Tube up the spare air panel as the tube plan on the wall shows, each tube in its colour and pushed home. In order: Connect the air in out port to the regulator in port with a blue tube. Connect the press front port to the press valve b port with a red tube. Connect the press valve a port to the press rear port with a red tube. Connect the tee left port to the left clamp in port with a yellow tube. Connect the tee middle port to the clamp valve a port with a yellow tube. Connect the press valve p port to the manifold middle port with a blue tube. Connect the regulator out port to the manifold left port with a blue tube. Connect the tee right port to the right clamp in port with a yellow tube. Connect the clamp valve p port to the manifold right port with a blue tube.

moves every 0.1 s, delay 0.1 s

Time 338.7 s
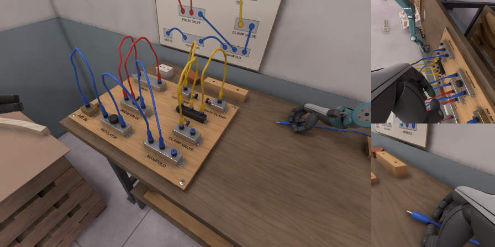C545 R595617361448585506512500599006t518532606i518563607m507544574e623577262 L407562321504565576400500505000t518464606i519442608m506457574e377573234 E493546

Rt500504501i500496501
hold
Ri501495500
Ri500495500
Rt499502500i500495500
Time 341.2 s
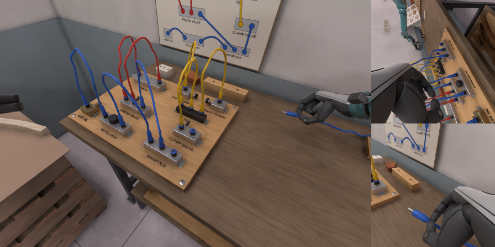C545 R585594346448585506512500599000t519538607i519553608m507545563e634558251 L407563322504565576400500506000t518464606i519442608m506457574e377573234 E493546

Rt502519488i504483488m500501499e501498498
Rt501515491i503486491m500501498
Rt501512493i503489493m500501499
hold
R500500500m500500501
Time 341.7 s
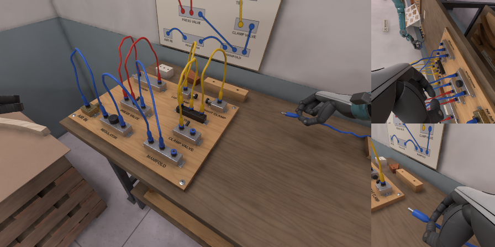C545 R584593345448585506512500599000t519538607i519553608m507546561e634558250 L407563322504565576400500505000t518464606i519442608m506457574e377573234 E493546

R500496499e499500499 L500495500e500496500
R500488499m500499501e498496498 L500488499e501489500
R501480499501500500500e498490498 L500480499501500500500e502481499
R501474499e498485499 L500474499e502476499
R500472500e498482500 L500472499e502474501
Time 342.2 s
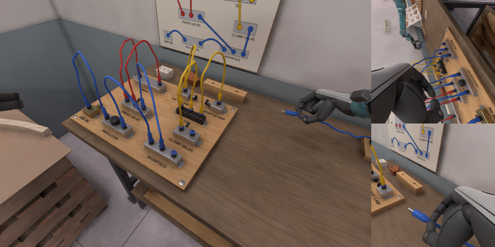C545 R584592346448585506512500599000t519538607i519553608m507545562e633560251 L407562323504564577400500506000t518464606i519442608m506457574e377572236 E493546

R500474500e498482500 L500474500e502475501
R500478500e498484500 L500478500e503477500
R500480500e497485500 L500480500e503478499
R500480500e497485500 L500479500e503478499
R500479500e497484500 L500479500e503478500
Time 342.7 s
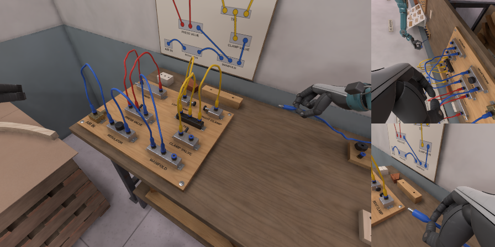C545 R583591351448585507512499599000t519538607i519553608m507545563e631563256 L406560328504564577400500506000t518464606i519442608m506457574e377571241 E493546

R500480501e497484500 L500481501e503478499
R500480501e496484501 L500480501e503477499
R500482500e496485500 L500481501e503478499
R500487500e496488500 L500487500499500500500e503482498
L500496501
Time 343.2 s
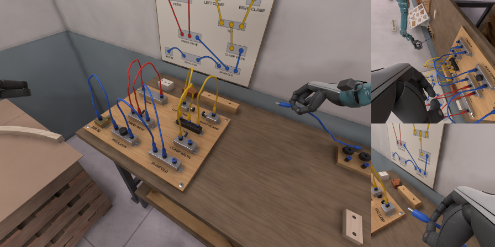C545 R583592355448585507512500599000t519538607i519553608m507545563e629566260 L406561332504564577400500506000t518464606i519442608m506457574e378572245 E493546

hold
hold
hold
hold
hold
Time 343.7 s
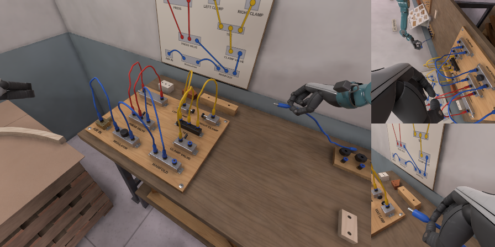C545 R583593356448585507512500599000t519538607i519553608m507545563e628567261 L406563333504565576400500506000t518464606i519442608m506457574e379572245 E493546

hold
R500496501 L503500499
R500493502500499499500 L508501497501501500500
R501488503501496497500 L515503495501502500500
R500484503503493494500 L523505494501503500500t500501500i499498500
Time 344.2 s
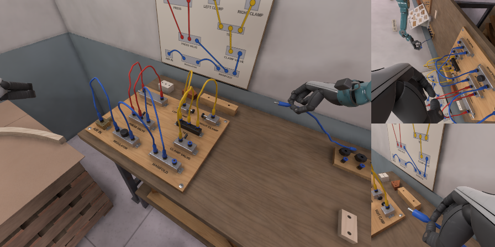C545 R583592357448585507511499599000t519538607i519553608m507545563e628567262 L407563333505564576400500506000t518464606i519442608m506457574e379573245 E493546

R500479504505489491500 L533508491501505499500
R500477505506485489500 L541510488502506499500t500502500i499498500
R500475506509481486500 L548512486502507499500t500502500
R499474505510478483500 L553513485502507499500t500503500i500498500
R499474505511476482500 L556513484503508499500
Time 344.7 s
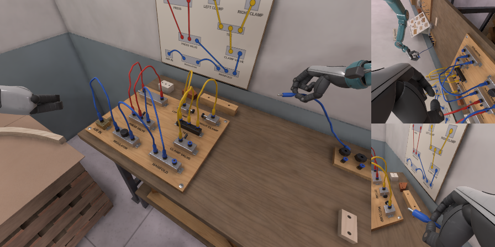C545 R583580359465593506484488598000t519538607i519553608m507545563e626563269 L428568327513562578401500516002t517466606i518440608m506457574e383580244 E493546

R499475505512475482500 L556513484503508498500t500503500i500497500
R499476504512475481500 L556513484502508498500
R499476504512475481500 L556513484502508499500t500502501i499498500
R499476504513475482500 L557513484503508499500e524519511
R500478503513475482500 L556513484503508499500t500502500i500498500e527520511
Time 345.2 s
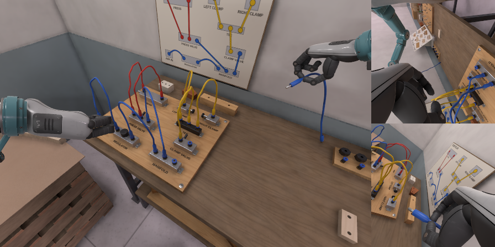C545 R584569362490598515442482579000t519538607i519553608m507545563e623560277 L456574320523558578404501528007t517469606i518437608m506457574e390587246 E493546

R500478503514475481500 L556514485502508499500i500498500e529519511
R500478503514476482500 L556514485502508499500t500502500i500498500e530518511
R500478503514476482500 L555516487503508498500t500502500e532518509
R501479503514476482500 L554519489503508498500t500502500i500498500e533518506
R500479502514475482500 L553523491502508499500e534517503
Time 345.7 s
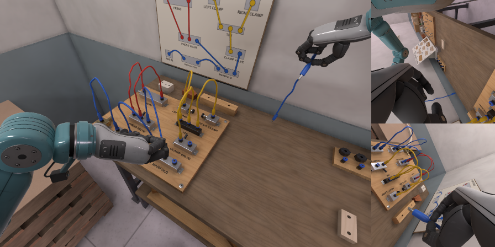C545 R584557364509591540410491542000t519538607i519553608m507545563e620556283 L486582313535554577409501541011t517471606i518434608m506457574e405597252 E493546

R499480500514475482500 L552526493502508499500t500501500e534515501
R496483498514476482500 L551530496502508499500
R494485496515476482500 L549533498503508499500
R491487493515475482500 L545532499503507499500
R489489490515475482500t501513492i503487492 L540529499502506499500e520504503
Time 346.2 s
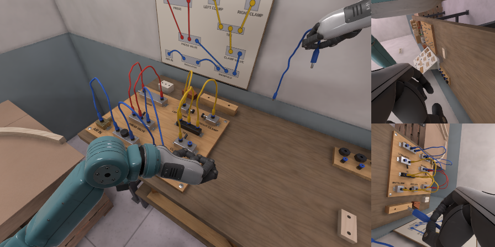C545 R583547365512573567401517499000t519538607i519553608m507545563e619552286 L513596310547550573416501554013t518473606i518433608m506457574e422605253 E493546

R486491488515475482500t500512493i502488493 L533524500501505499500e512499509
R485493487515475483500t501513492i503487492 L525519501501504500500
R485493486515475483500t501515491i503485490 L516513501501503500500
R485493486515475483500t501518489i503483488 L511507500
R486494487514477484500t502520487i504482486 L505504500
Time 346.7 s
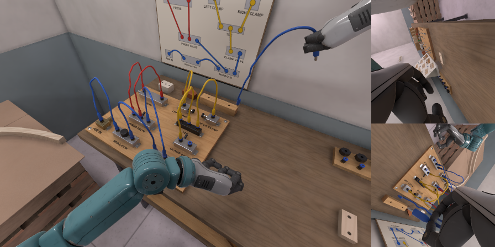C545 R576541359496550587420551467000t519538607i519552608m507545563e620551284 L530607310553547570420500561013t518473606i518433608m506457574e430605256 E493546

R487495490513479485500t502522485i505480484
R490495492511482488500t503524483i505478482
R492496493508486491500
R495497495506491494500
R497498497504494496500
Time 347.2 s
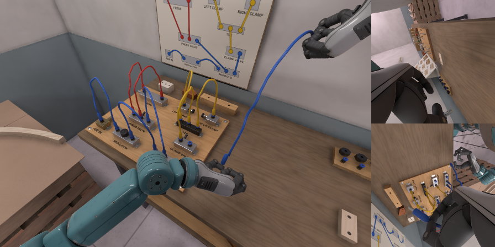C545 R569538354474533591449575458000t519539606i519552608m507545563e621551283 L531608310554547570421500561013t518473606i518433608m506457574e431606256 E493546

R498499499
Rt502520486i504481485
Rt502517489i504484488m500501498
Rt501513492i503487491
Rt500512493i502488492m500500499
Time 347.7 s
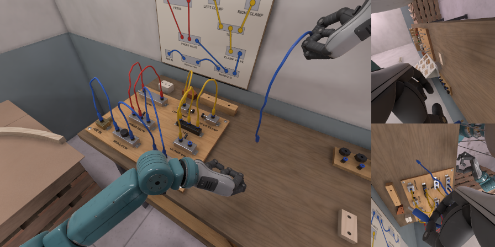C545 R568537353471531590454579458000t519538607i519552608m507545562e621551283 L531608310554547570421500561013t518473606i518433608m506457574e431606256 E493546

Rm500500501
hold
Rt500512493i502488492
hold
hold
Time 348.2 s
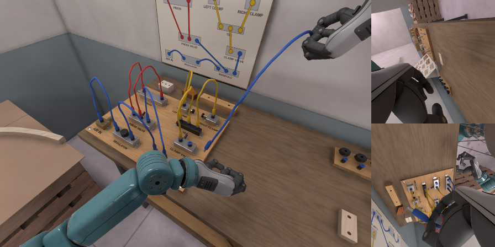C545 R568537353471531590454578458000t519538607i520553608m507546562e621551283 L531608310554547570421500561013t518473606i518433608m506457574e431606256 E493546

hold
Rm500499501
hold
hold
hold
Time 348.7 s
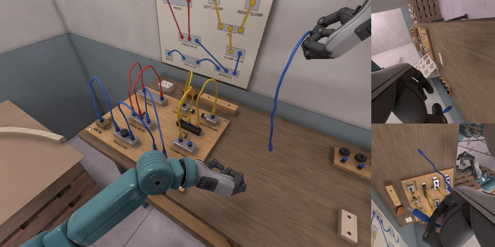C545 R568537353471531590454578458000t519538607i519553608m507545563e621551283 L531608310554547570421500561013t518473606i518433608m506457574e431606256 E493546

hold
hold
hold
hold
hold
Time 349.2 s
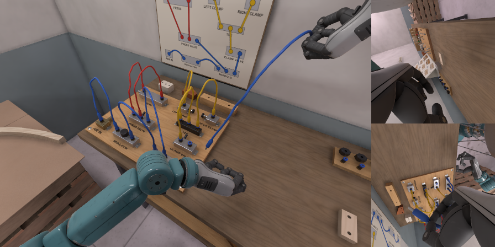C545 R568537353471531590454578458000t519538607i519553608m507545563e621551283 L531608310554547570421500561013t518473606i518433608m506457574e431606256 E493546

hold
hold
hold
hold
hold
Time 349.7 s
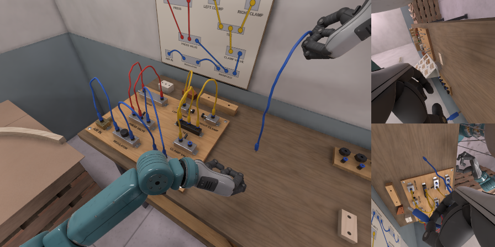C545 R568537353471531590454578458000t519538607i519553608m507545563e621551283 L531608310554547570421500561013t518473606i518433608m506457574e431606256 E493546

hold
hold
hold
hold
hold
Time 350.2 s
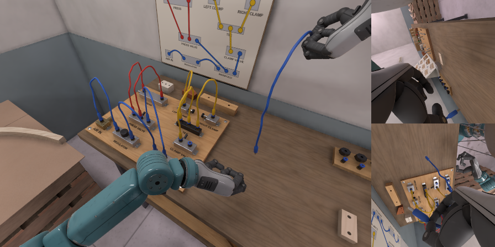C545 R568537353471531590454578458000t519538607i519553608m507545563e621551283 L531608310554547570421500561013t518473606i518433608m506457574e431606256 E493546

hold
hold
hold
hold
hold
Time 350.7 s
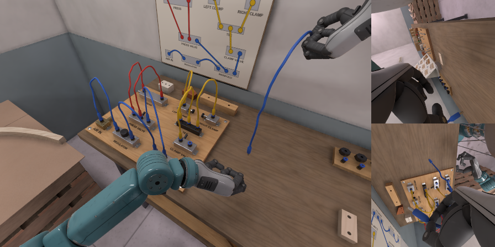C545 R568537353471531590454578458000t519538607i519553608m507545563e621551283 L531608310554547570421500561013t518473606i518433608m506457574e431606256 E493546

hold
hold
hold
hold
hold
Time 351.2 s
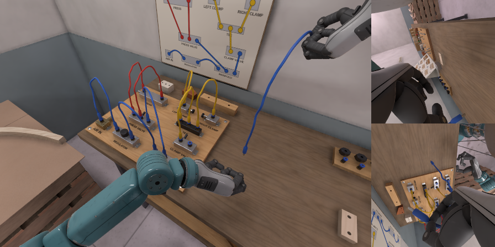C545 R568537353471531590454578458000t519538607i519553608m507545563e621551283 L531608310554547570421500561013t518473606i518433608m506457574e431606256 E493546

hold
hold
hold
hold
hold
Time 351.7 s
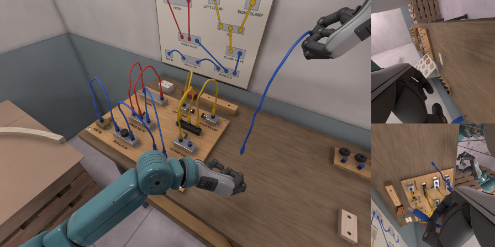C545 R568537353471531590454578458000t519538607i519553608m507545563e621551283 L531608310554547570421500561013t518473606i518433608m506457574e431606256 E493546

hold
hold
hold
hold
hold
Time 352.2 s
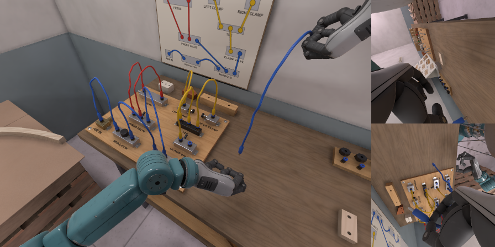C545 R568537353471531590454578458000t519538607i519553608m507545563e621551283 L531608310554547570421500561013t518473606i518433608m506457574e431606256 E493546

hold
hold
hold
hold
hold
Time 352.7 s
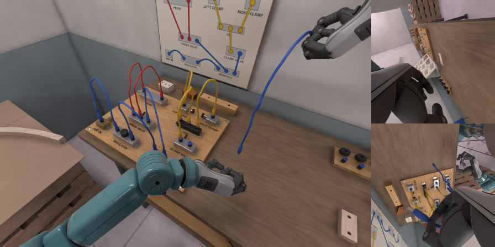C545 R568537353471531590454578458000t519538607i519553608m507545563e621551283 L531608310554547570421500561013t518473606i518433608m506457574e431606256 E493546

hold
hold
hold
L503500505
L506500512
L512501522499501499500
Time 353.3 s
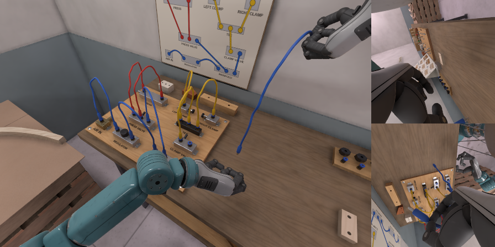C545 R568537353471531590454579458000t519538607i519553608m507545563e621551283 L532608312554547570421500561013t518473606i518433608m506457574e432605258 E493546

L516503531498501499500
L519503535
L518502533499500499500
L514501524
L509500515
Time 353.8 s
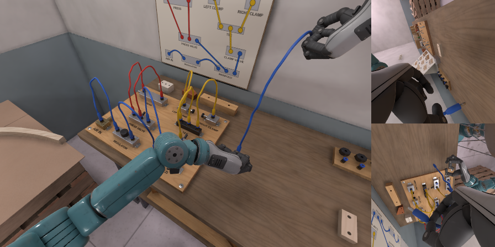C545 R568537353471531590454579458000t519538607i519553608m507545563e621551283 L539610326555548568421502562013t518473606i518433608m506457574e440599267 E493546

L504500507
hold
L500500500
hold
hold
L502502504499500501500t500499500i500501500
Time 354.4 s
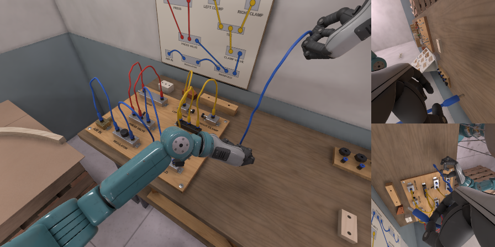C545 R568537353471531590454578458000t519538607i519553608m507545563e621551283 L542610330555548569421502562013t518473606i518433608m506457574e443597269 E493546

L504503508499500502500t500497500i500503500e505492508
L507503511499500502500t500497499i500503499e505487513
L508503512499499502500t500492497i501508496m500500497e504485515
L507502510t500498500i500502500m500499500e504487512
L505501507t500497499i501505499m500500499e503491508
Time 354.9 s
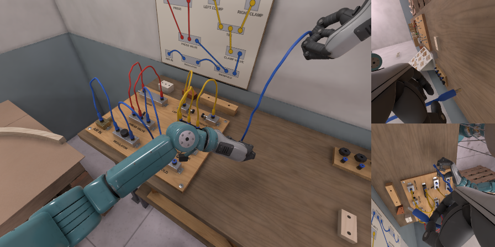C545 R568537353471531590454578458000t519538607i519553608m507545563e621551283 L545611335553550568421501561004t518467605i518439606m506457573e446592275 E493546

Lt500503502i500500502m500500502
Lt500498501i500504501
Li500504501
Lt500496500i500505500
Lt500496500i501505500
